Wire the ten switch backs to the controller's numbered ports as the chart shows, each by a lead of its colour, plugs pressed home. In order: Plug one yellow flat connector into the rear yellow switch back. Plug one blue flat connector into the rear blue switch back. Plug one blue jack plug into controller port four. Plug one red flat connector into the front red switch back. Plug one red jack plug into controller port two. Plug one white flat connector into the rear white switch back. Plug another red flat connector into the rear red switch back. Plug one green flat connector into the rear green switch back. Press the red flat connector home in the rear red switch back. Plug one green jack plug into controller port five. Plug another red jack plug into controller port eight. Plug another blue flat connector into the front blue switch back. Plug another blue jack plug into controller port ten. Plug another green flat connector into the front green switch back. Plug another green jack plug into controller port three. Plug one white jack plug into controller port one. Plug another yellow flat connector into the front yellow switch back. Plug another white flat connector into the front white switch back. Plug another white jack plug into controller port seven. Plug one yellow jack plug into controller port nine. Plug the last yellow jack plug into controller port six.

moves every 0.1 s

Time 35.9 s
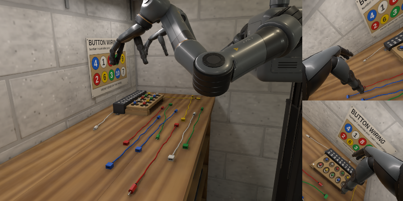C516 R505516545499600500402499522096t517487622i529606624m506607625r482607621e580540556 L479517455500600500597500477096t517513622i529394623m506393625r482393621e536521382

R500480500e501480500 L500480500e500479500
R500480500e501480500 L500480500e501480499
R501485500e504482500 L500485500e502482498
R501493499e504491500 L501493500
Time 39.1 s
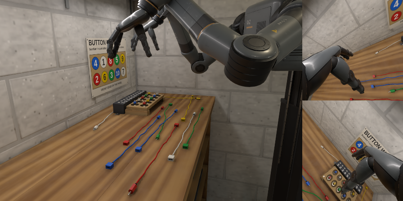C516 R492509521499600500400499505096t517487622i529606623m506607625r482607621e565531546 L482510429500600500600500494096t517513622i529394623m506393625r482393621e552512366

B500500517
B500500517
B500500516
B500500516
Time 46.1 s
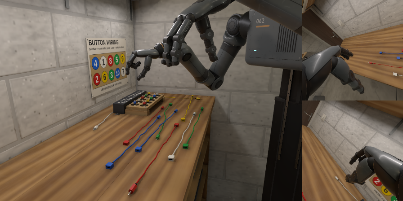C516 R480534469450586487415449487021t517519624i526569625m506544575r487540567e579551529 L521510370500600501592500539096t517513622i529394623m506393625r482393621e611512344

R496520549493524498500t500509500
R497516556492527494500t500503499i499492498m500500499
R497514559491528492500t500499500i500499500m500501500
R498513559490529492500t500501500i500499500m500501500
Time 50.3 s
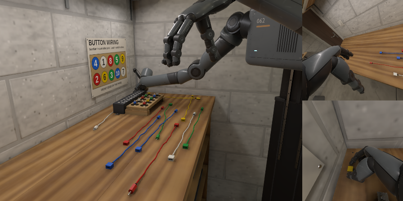C516 R469588619435573521547517587012t517526624i525566625m506544575r487540567e560538535 L521510369500600501592500539096t517513622i529394623m506393625r482393621e611512344

hold
hold
R501506499t500505500i500499501
Rt500507500i500497501
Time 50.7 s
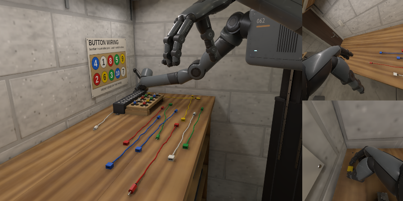C516 R469588619435573521547516587009t517529624i525565625m506544575r487540567e560539535 L521510369500600501592500539096t517513622i529394623m506393625r482393621e611512344

Rt500507499i500496500
Rt500506500i500494500
Rt500503500i500495500
Rt500508498i499491497m500500499r500500499
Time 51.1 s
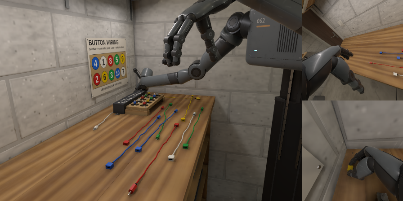C516 R470588619435573521547516587004t517533624i525563626m506544575r487540567e561539535 L521510370500600501592500539096t517513622i529394623m506393625r482393621e611512344

Rt502516494i499483493m500500497r500500497
Rt502522491i498478490
Rm500500497r500500497
Rt502522492i498478491m500500497r500500497
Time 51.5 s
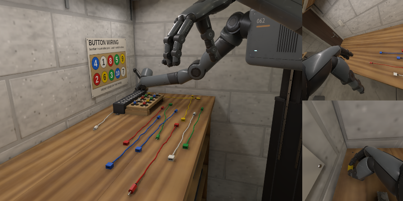C516 R469588619435573521547517587002t517535623i525562625m506544571r487541563e560539535 L521510369500600501592500539096t517513622i529394623m506393625r482393621e611512344

Rt502521492m500500497r500500497
R502506500m500500497r500500497
hold
Rm500500497r500501497
L499500502
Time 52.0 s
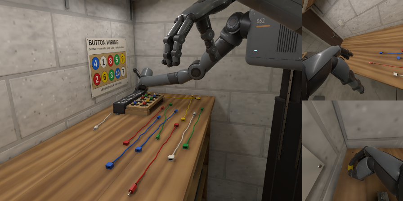C516 R469588619435573521547517587002t517534623i525562625m506544568r487541559e561539535 L521510369500600501592500539096t517513622i529394623m506393625r482393621e611512344

R502503500m500500497r500501498
R502499500
R502491499500499498500m500501498r500501499
R503482498499496497500
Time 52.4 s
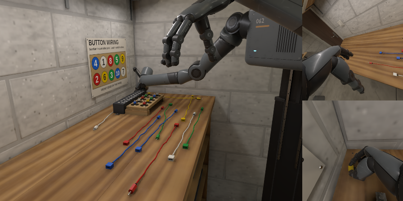C516 R470587619436574520546517587001t513535623i525561625m506544565r487542557e561540535 L521510370500600500592500539096t517513622i529394623m506393625r482393621e611512344

R505475496498491496500t505515495i499484494m500501499r500501499
R507472493497486493500t505509498i499490497m500500499
R507471490497480490500e514504508 L501500499
R508472488498475489500t505511497i499487496
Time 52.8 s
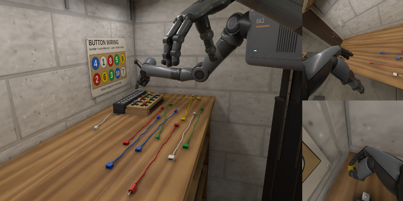C516 R473574614443582502526515595003t514534623i525562625m506545563r486543556e566542536 L521510370500600501592500539096t517513622i529394623m506393625r482393621e611512344

R509475487498472488500t504514496i499485495
R510476487499471489500t504517494i499483493
R510477486500470491500t504519493i499481492
R510480486501470492500t505521492i499480491
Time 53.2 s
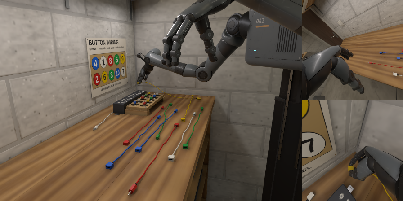C516 R478565607460590482486514598001t513535623i525561625m506545563r486543556e572542542 L521510370500600501592500539096t517513622i529394623m506393625r482393621e611512344

R510483487503470493500t506522492i498479491
R510487486504469495500e518497517
R509492486505469497500
R509494486507469498500
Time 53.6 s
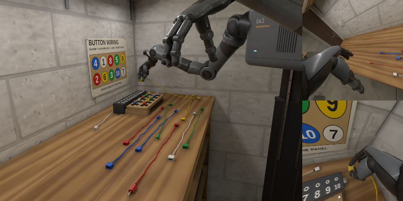C516 R482560601477594475445509583001t512535623i525560625m506545563r486543556e580541548 L521510370500600501592500539096t517513622i529394623m506393625r482393621e611512344

R510496486508470500500
R510498486508471501500
R510499486510471502500
R509499486511471503500
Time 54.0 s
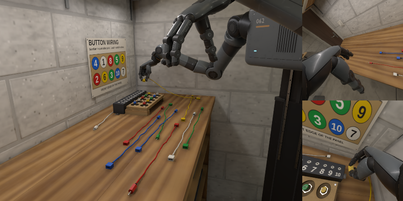C516 R486560595485597480418499557001t512535623i525560625m506545563r486543556e589542551 L521510370500600501592500539096t517513622i529394623m506393625r482393621e611512344

R509499486512472504500
R510499486513473505500
R510500486514474506500
R510500486514474507500
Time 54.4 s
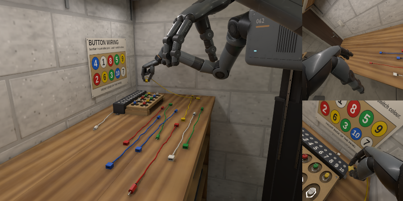C516 R490559590484599494403486518001t512535623i525560625m506545563r486543556e599541553 L521510370500600500592500539096t517513622i529394623m506393625r482393621e611512344

R511500487516475507500
R511500487517476508500
R510501487517477509500
R510501487517477510500
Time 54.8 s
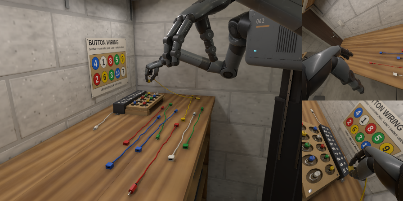C516 R495559583469594513407474472001t512535623i525560625m506545563r486543556e610541554 L521510370500600500592500539096t517513622i529394623m506393625r482393621e611512344

R511501487518477510500
R511501487519478510500t508521492
R510501487520479511500
R510501488520480512500
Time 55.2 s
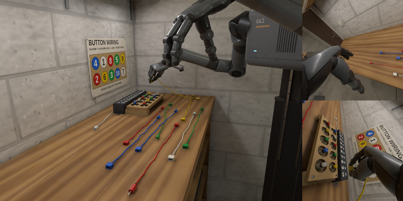C516 R499559578449582526426474437001t513535623i525560625m506545563r486543556e621539553 L521510370500600500592500539096t517513622i529394623m506393625r482393621e611512344

R507503489518482512500
R503506490515484512500
R497511492511487511500t508518494i499482493
R492516495508491508500t507512497i499488496
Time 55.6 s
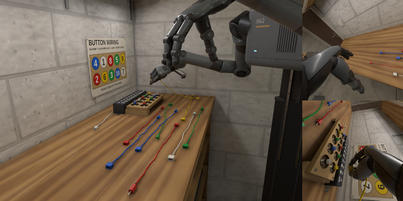C516 R499563574430566529446478419002t514535623i525561625m506545563r486543556e626539551 L521510370500600501592500539096t517513622i529394623m506393625r482393621e611512344

R489518496504495504500t506510498i499490497
R490518498501498501500t505510497
R494513499
R498508499
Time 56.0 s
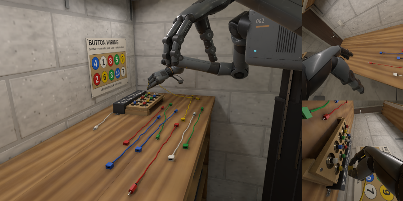C516 R495569574428563528449479417003t516534623i525562625m506545563r486543556e623541550 L521510370500600500592500539096t517513622i529394623m506393625r482393621e611512344

hold
R501501500t502511497
hold
hold
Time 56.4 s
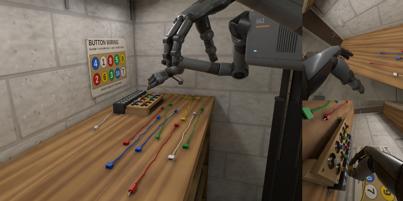C516 R495570573428564528449479417003t516534623i525562625m506545563r486543556e623541550 L521510370500600500592500539096t517513622i529394623m506393625r482393621e611512344

hold
hold
R501500501
hold
Rt501511497i499490496
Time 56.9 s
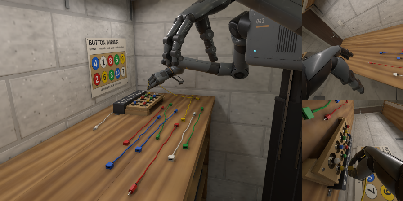C516 R496570574428564528449479417003t516534623i525562625m506545563r486543556e623541550 L521510370500600500592500539096t517513622i529394623m506393625r482393621e611512344

hold
hold
R500499500
hold
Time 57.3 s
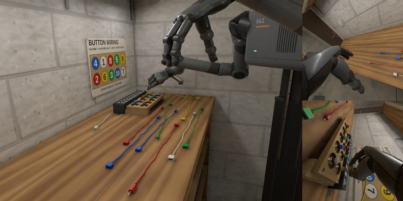C516 R496570574428564528449479417002t514534623i525561625m506545563r486543556e623541550 L521510370500600500592500539096t517513622i529394623m506393625r482393621e611512344

hold
R501502500500501502500
R502505500499502504500
R502506499499503504500
